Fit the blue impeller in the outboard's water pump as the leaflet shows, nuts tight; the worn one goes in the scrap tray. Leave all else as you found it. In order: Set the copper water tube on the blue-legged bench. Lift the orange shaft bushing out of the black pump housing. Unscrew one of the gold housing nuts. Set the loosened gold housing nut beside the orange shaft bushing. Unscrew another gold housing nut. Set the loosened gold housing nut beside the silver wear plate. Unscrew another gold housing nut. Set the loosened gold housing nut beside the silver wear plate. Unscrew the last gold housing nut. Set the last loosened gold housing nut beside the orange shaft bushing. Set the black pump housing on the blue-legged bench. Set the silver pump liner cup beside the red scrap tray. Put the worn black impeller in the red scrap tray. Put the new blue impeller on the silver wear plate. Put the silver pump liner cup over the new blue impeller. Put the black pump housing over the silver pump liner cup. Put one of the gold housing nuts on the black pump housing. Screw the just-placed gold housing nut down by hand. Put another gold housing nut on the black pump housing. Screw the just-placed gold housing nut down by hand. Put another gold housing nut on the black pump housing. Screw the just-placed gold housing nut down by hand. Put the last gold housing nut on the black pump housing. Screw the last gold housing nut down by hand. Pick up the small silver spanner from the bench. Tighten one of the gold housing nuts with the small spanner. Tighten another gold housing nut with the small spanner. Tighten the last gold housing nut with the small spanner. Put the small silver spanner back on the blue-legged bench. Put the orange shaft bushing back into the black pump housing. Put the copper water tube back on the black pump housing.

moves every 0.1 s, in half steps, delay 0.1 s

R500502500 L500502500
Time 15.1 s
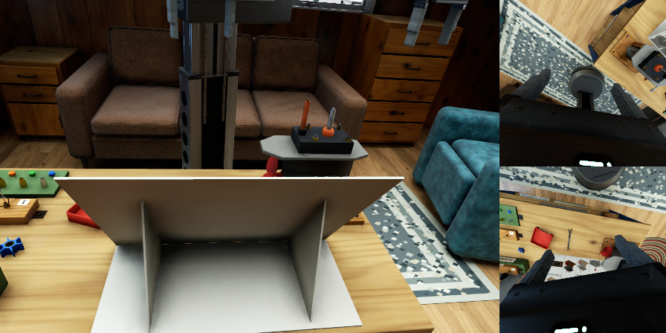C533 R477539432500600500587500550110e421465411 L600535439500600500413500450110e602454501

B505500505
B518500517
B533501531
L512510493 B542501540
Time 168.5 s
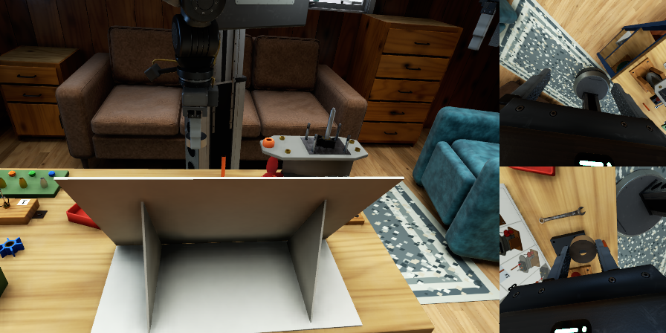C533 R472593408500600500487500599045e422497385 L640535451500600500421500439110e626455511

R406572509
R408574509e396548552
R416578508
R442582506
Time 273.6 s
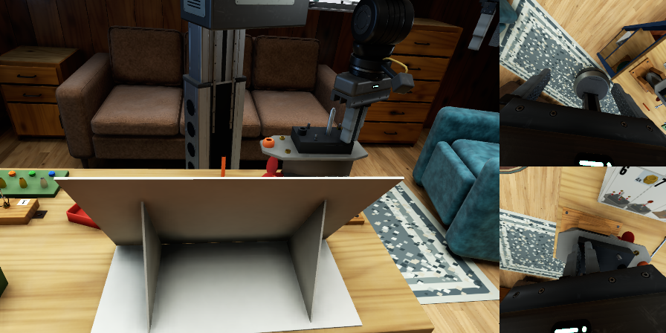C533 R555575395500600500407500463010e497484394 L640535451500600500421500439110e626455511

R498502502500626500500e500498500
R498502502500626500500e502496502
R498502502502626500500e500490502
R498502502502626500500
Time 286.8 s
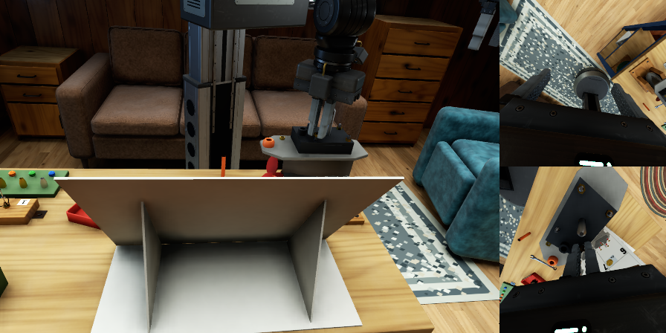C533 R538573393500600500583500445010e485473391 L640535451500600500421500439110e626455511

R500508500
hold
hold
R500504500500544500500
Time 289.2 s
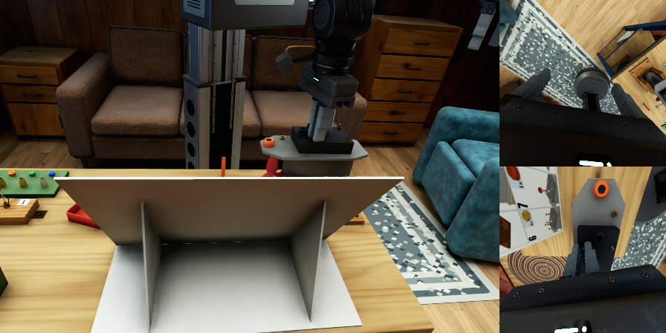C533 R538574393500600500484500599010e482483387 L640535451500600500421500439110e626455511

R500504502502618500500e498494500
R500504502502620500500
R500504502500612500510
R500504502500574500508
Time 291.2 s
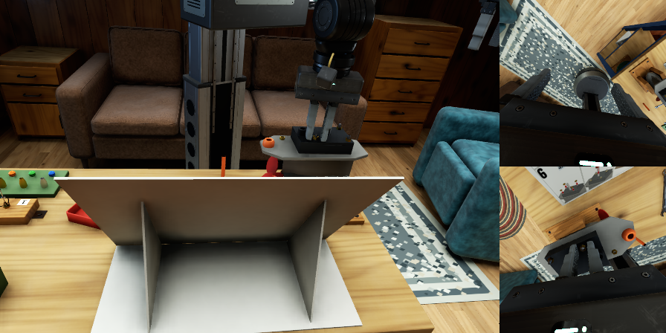C533 R538574393500600500401500487018e485474391 L640535451500600500421500439110e626455511

R500500500500372500500
R500502500500374500500e496498498
R500502500500372500500
R498504500500374500500e496494500
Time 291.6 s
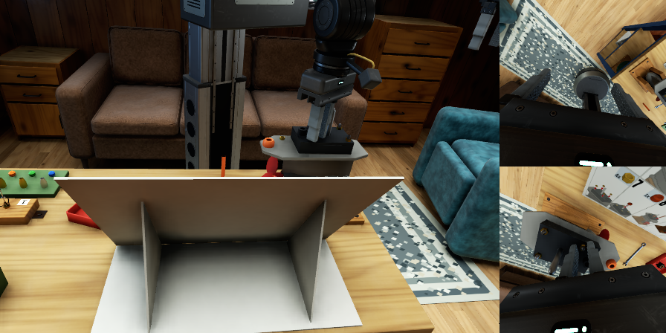C533 R538574393500600500438500421018e485474391 L640535451500600500421500439110e626455511

R500502500500374500500e496496500
R500502500500372500500e494498498
R500502500500372500500e496498498
R500502500500374500500
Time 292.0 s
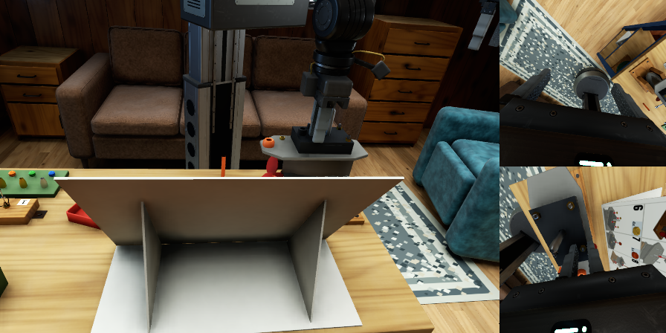C533 R538574393500600499531500405018e485474390 L640535451500600500421500439110e626455511

R500502500500372500500e496494500
R500500500500372500500
R500502500502380500483
R500500500500422500500
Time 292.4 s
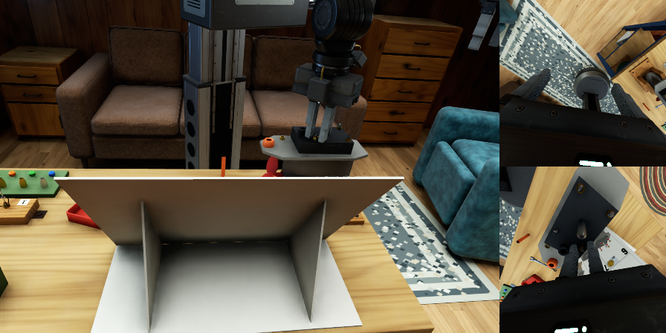C533 R538574393500600499588500452018e485473391 L640535451500600500421500439110e626455511

R500502500500466500500
hold
R500502500500508500500
R500502500500548500500
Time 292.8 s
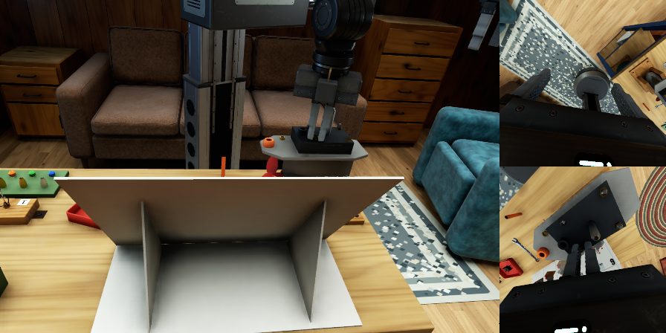C533 R538574393500600500597500474010e485472391 L640535451500600500421500439110e626455511

R500502500500594500500
R500502500500622500500
R500502500500626500500
R500502500500626500500
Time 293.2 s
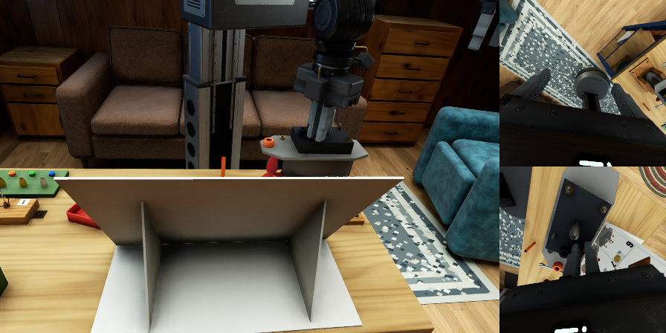C533 R538574393500600500563500422010e484475390 L640535451500600500421500439110e626455511

R500502500500626500500
R500502500500628500500e494512494
R500502500500628500500
R500502500498628500500
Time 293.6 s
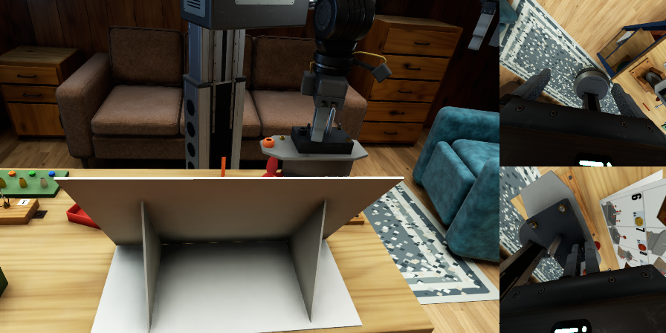C533 R538574393500600500471500404010e482481388 L640535451500600500421500439110e626455511

R500502500498626500500e496512496
R500502500500626500500e498496500
R500502502500628500500
R500502502500628500500e500492502
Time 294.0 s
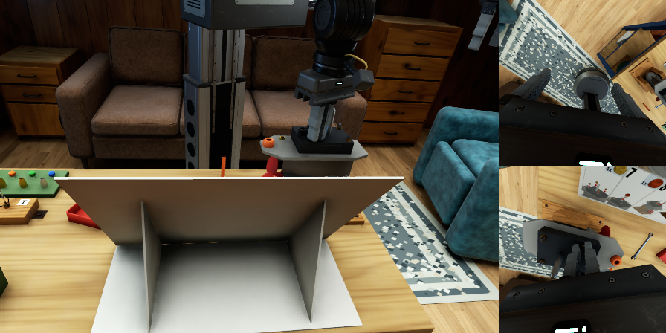C533 R538574393500600500408500461010e482483387 L640535451500600500421500439110e626455511

R500502502500626500500e496492500
R500502502500626500500
R500502502500628500500e498494500
R500502502500628500500
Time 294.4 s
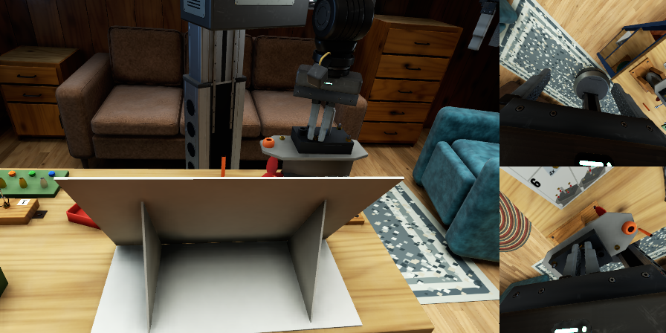C533 R538574393500600500406500535010e482483387 L640535451500600500421500439110e626455511

R500502502500628500500e500490502
R500502500500628500500e500490502
R500502502502626500500
R500502500500626500500e498494500
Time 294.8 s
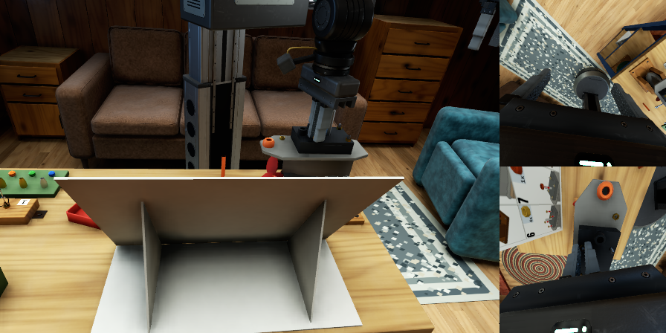C533 R538574393500600500477500597010e482483387 L640535451500600500421500439110e626455511

R500502500500626500500
R500502500500626500500e496502498
R500502500500620500510e496502498
R500502500500578500508
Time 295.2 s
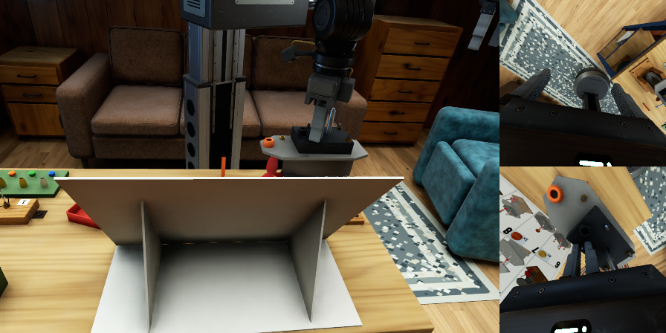C533 R538574393500600500558500581010e481484387 L640535451500600500421500439110e626455511

R500502500500534500500
hold
hold
hold
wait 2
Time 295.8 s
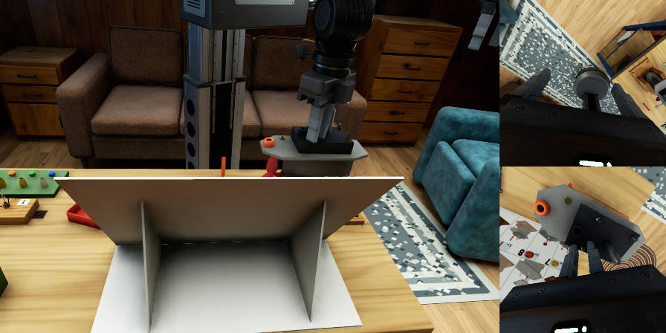C533 R538574393500600500570500572018e481484387 L640535451500600500421500439110e626455511

R500502502500452500500
R500502502500404500500e502474506
R500502500500376500500
R500502500500374500500
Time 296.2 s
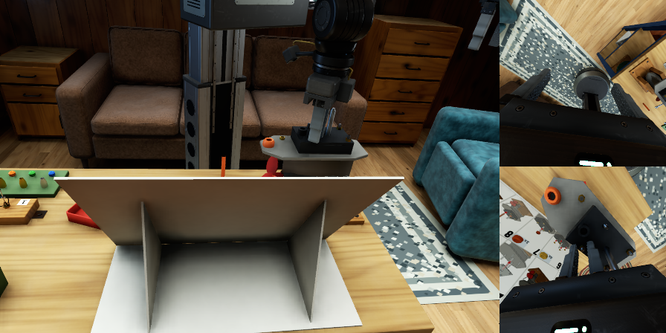C533 R538574393500600500525500597018e482481388 L640535451500600500421500439110e626455511

R500502500500374500500e507470510
R500502500500372500500
R500500500500372500500
R500500500500372500500e505470510
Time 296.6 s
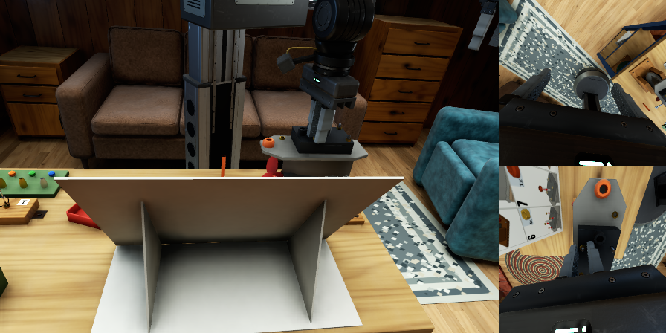C533 R538574393500600500442500582018e484477389 L640535451500600500421500439110e626455511

R500502500500372500500
R500502500500372500500e502484506
R500502502500374500500
R500502500500372500500e498498500
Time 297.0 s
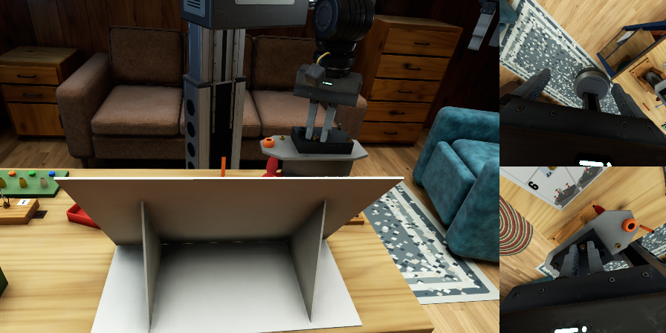C533 R538574393500600500400500508018e485474391 L640535451500600500421500439110e626455511

R498502500500372500500
R498502500500374500500e496498498
R500500500500374500500
R500502500500374500500e496494500
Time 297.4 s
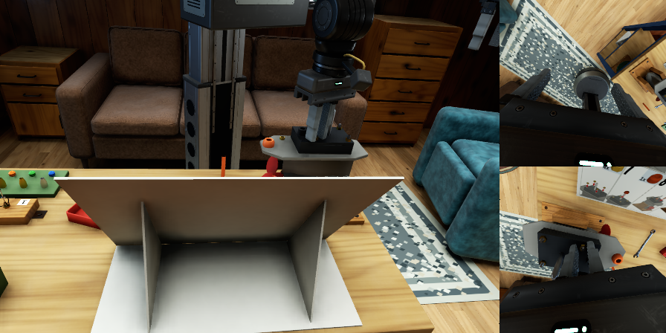C533 R538574393500600500430500428018e485474391 L640535451500600500421500439110e626455511

R500502500500374500500e496496500
R500502500500374500500
R500502500500372500500e498496500
R500502500500372500500
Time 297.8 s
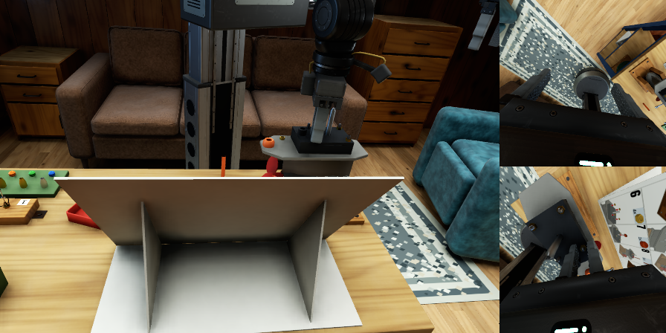C533 R538574393500600499499499400018e485474391 L640535451500600500421500439110e626455511

R500502500500374500500e494502496
R500502500500374500500
R500502500500372500500e496500498
R500502500500382500483
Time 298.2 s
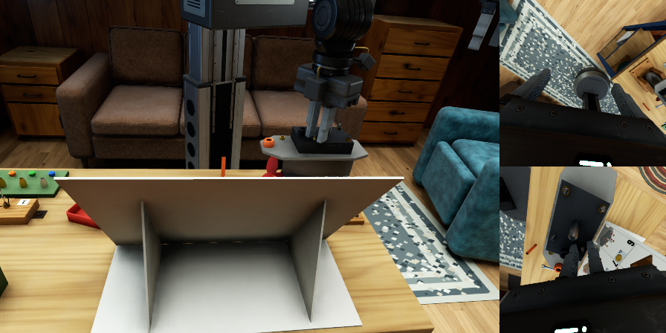C533 R538574393500600500582500443018e485474390 L640535451500600500421500439110e626455511

R500502500500422500500
R500502500500466500500
hold
R500502500500508500500
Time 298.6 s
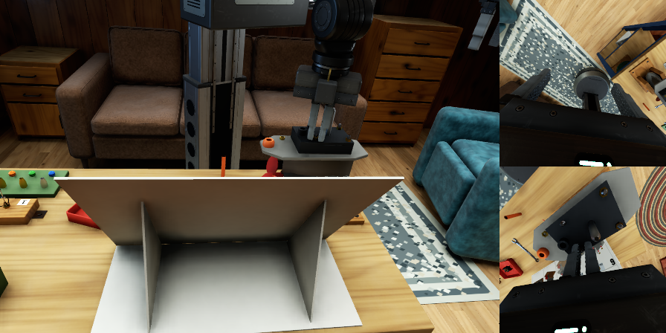C533 R538574393500600500597500476010e485473391 L640535451500600500421500439110e626455511

R500502500500550500500
R500502500500594500500
R500502500500620500500
R500502500500626500500
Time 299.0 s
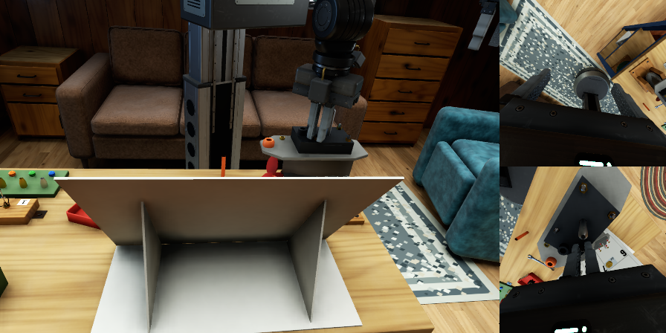C533 R538574393500600500579500438010e484475390 L640535451500600500421500439110e626455511

R500502500500626500500
R500502500500626500500
R500502500500626500500
R500502500500626500500
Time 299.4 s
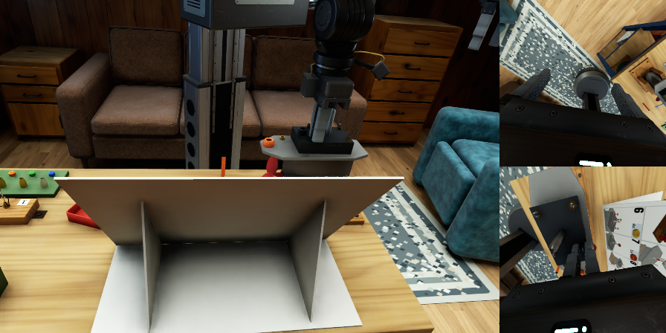C533 R538574393500600500503500400010e483480388 L640535451500600500421500439110e626455511

R500502500500628500500e498498500
R500502500498628500500
R500502500498626500500e498494500
R500502502500626500500e500490502
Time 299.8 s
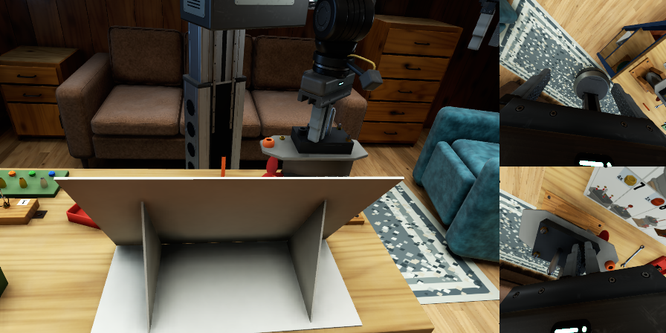C533 R538574393500600500425500433010e482483387 L640535451500600500421500439110e626455511

R500502502500626500500
R500502502500628500500e500492502
R500502502500626500500e496490500
R500502502500628500500
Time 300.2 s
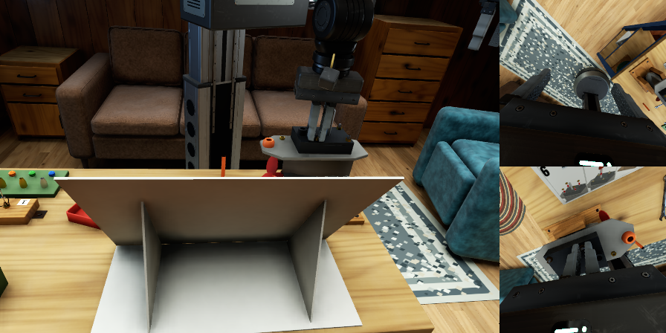C533 R538574393500600500403500525010e482482387 L640535451500600500421500439110e626455511

R500502502500626500500e498494500
R500502502500628500500
R500502502500626500500e498494500
R500502502502626500500e500492502
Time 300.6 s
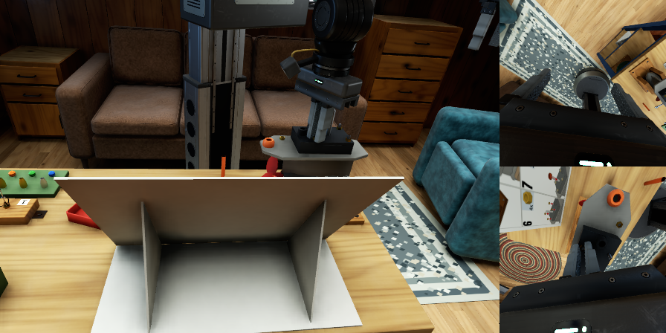C533 R538574393500600500456500590010e482483387 L640535451500600500421500439110e626455511

R500502502502628500500
R500502500500628500500e498494500
R500502500500626500500e498494500
R500502500500618500510
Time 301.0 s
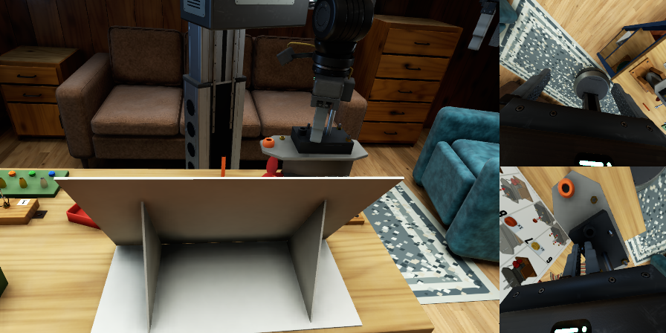C533 R538574393500600500541500591010e482483387 L640535451500600500421500439110e626455511

R500502500500580500508
hold
hold
R500502502500492500500
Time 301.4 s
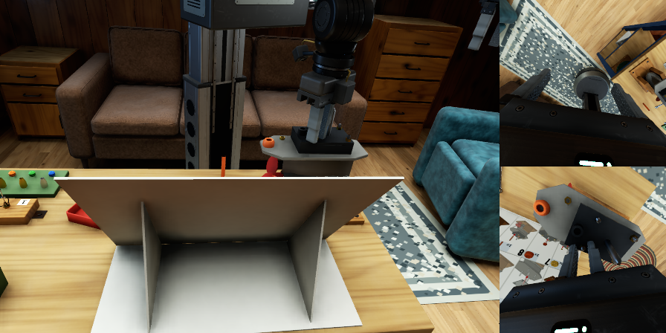C533 R538574393500600500570500571018e481484387 L640535451500600500421500439110e626455511

R500502502500452500500
R500502500500406500500e502474506
R500502500500380500500
R500500500500374500500
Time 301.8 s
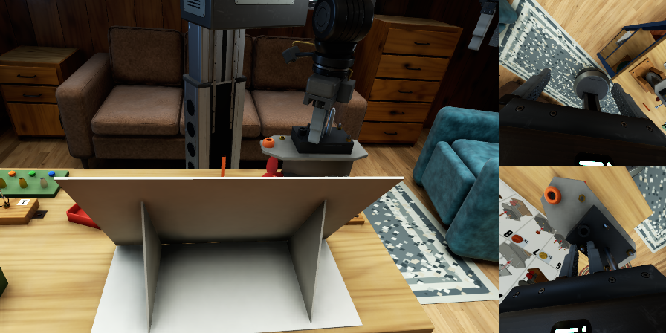C533 R538574393500600500525500597018e482482388 L640535451500600500421500439110e626455511

R500500502500372500500e503470508
R500500500500372500500
R500502500500374500500
R500502500500374500500e507468512
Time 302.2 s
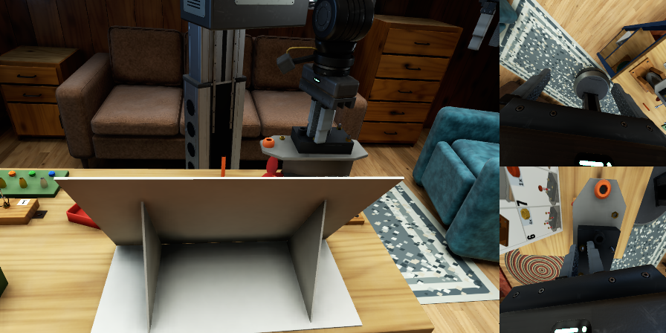C533 R538574393500600500451500587018e483478389 L640535451500600500421500439110e626455511

R498502500500374500500
R500502500500372500500e502484506
R500502502500372500500
R500502500500372500500e498496500
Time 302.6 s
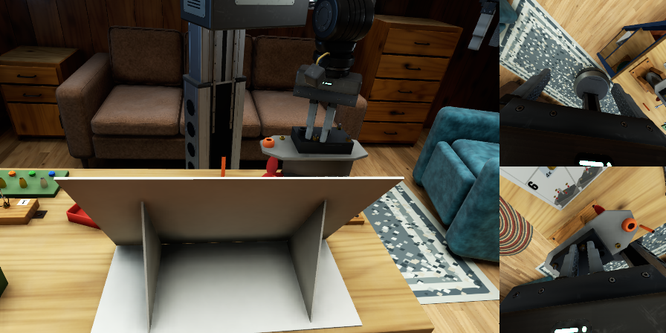C533 R538574393500600500400500508018e485474390 L640535451500600500421500439110e626455511

R500502498500374500500
R498502498500374500500e498496500
R500502500500372500500e496494500
R500502502500374500500e496494500
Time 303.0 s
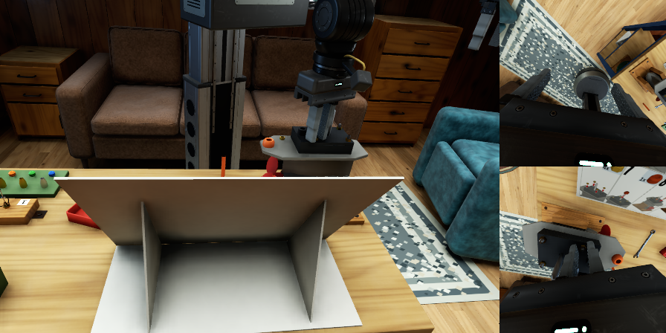C533 R538574393500600500430500428018e485474391 L640535451500600500421500439110e626455511

R500502500500374500500e496498498
R500500500500372500500
R500502500500374500500e496500498
R500502500500374500500
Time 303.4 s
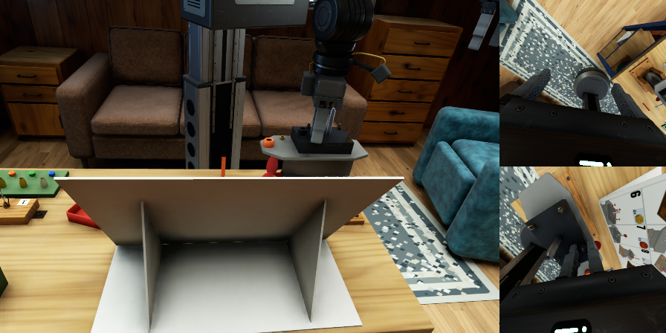C533 R538574393500600500510500400018e485474390 L640535451500600500421500439110e626455511

R498502500500374500500e496496500
R500502500500372500500
R500502500500372500500e498496500
R500502500500380500483e496498498
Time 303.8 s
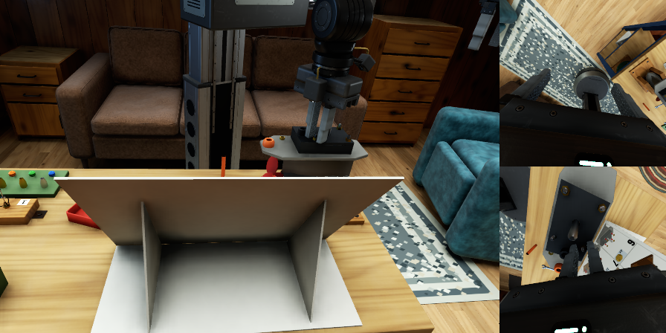C533 R538574393500600499582500443018e485474391 L640535451500600500421500439110e626455511

R500502500500420500500
hold
hold
R500502500500500500500
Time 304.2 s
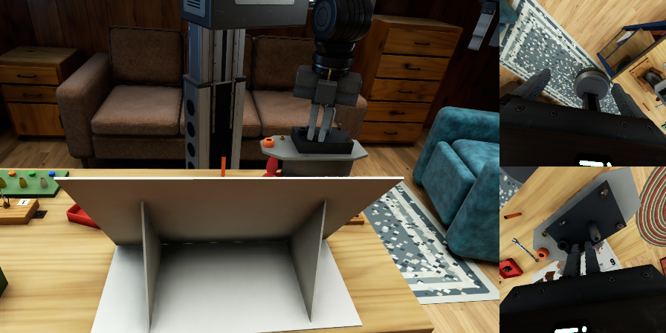C533 R538574393500600500597500475010e485474390 L640535451500600500421500439110e626455511

hold
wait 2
R500502500500548500500
R500502500500598500500
R500502500500626500500
